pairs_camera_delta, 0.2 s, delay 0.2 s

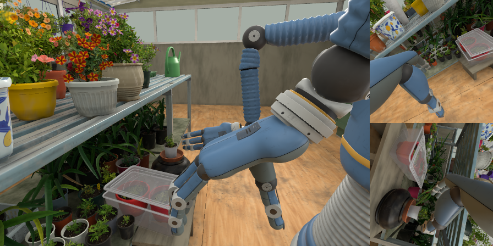R 65 111 1119, -58 16 80, -79 12 -60, 125, tips 26 -1 198, 37 150 200, 7 150 200, -22 151 194. L 87 182 405, 1 95 30, 99 4 -16, 154, tips 26 17 196, 37 -167 198, 7 -168 200, -22 -169 194. Camera 712, -1 -95 -30

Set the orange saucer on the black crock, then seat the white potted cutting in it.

done
